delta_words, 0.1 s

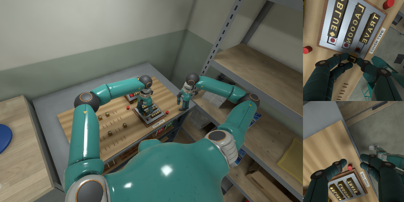R 288 701 597, 1 100 1, 28 0 -96, 31, tips 0 -25 145, 12 24 146, -12 23 146. L 56 719 529, 9 99 -11, 83 -13 -53, 11, tips 0 15 145, 12 -18 147, -12 -8 144. Base. Camera 1657, 10 75 66, 99 -14 0

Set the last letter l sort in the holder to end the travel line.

R right 0t500500500i500500500m500500500 L right 28 down 5 near 2 tipnear 1 ccw 2 tipright 1 close 11t500494498i500509497m500500500 B500500500
